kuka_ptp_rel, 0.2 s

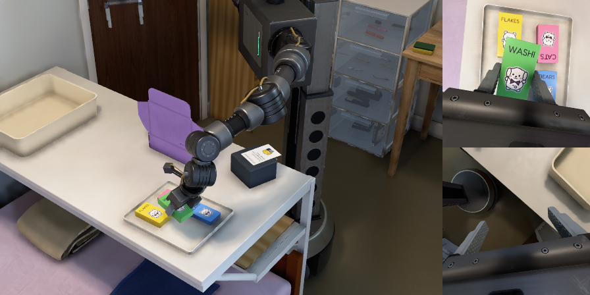R joints 134 29 -126 85 -65 48 -120, 569 -236 1138, 0 27 -96, 100 -1 0, 110. L joints 101 60 -125 49 -59 48 -150, 562 604 903, 26 -43 -87, -85 -52 1, 53. Torso joints 691. Base. Camera 819 2009 2124, -22 -79 -58, -96 27 0

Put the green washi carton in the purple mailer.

R: PTP_REL {A1 -0.10, A2 -0.23, A3 -0.06, A4 -0.28, A5 0.01, A6 0.10, A7 -0.06}
L: PTP_REL {A1 1.78, A2 0.67, A3 6.19, A4 8.96, A5 -2.65, A6 -8.97, A7 10.79}
L: GRIP(51.1)
